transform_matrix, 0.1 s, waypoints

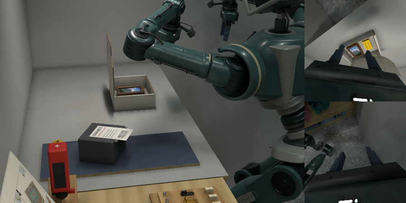R 493 -325 962, 15 3 -99, 73 -68 9, 64. L 423 159 977, 25 5 -97, -20 98 0, 64. Base. Camera -777 1422 1505, 65 -66 -38, -71 -70 -1
right matrix: 0.667 0.731 0.148 0.493 0.736 -0.677 0.025 -0.325 0.119 0.092 -0.989 0.962; gripper: 0.064
left matrix: -0.948 -0.199 0.249 0.423 -0.193 0.980 0.047 0.159 -0.253 -0.003 -0.967 0.977; gripper: 0.064
base: 0.000 0.000 0.000

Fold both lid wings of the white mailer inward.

right matrix: 0.663 0.734 0.146 0.493 0.740 -0.673 0.024 -0.325 0.116 0.092 -0.989 0.962
left matrix: -0.947 -0.205 0.247 0.423 -0.200 0.979 0.045 0.158 -0.251 -0.006 -0.968 0.976
base: 0.002 -0.004 0.030
